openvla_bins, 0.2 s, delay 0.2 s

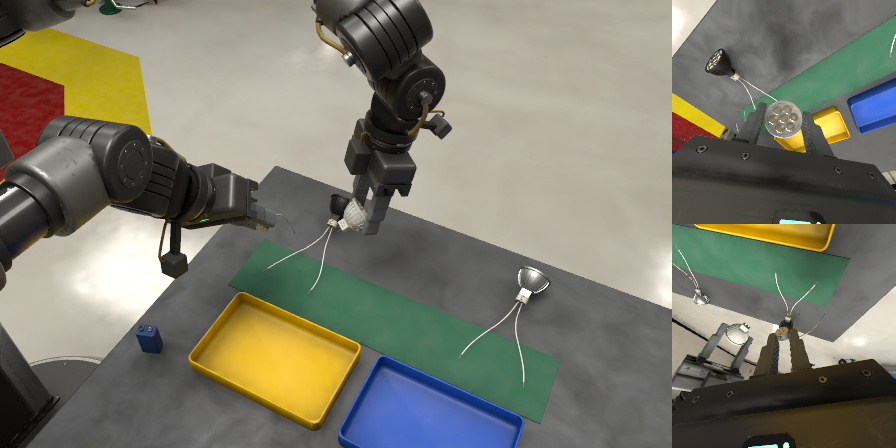R -104 -6 841, 52 21 83, -85 13 51, 16. L 40 -16 867, -21 75 63, 28 66 -69, 49. Camera 751, 1 -68 -73

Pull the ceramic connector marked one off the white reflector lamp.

137 127 130 146 141 160 0 148 121 139 125 112 103 97
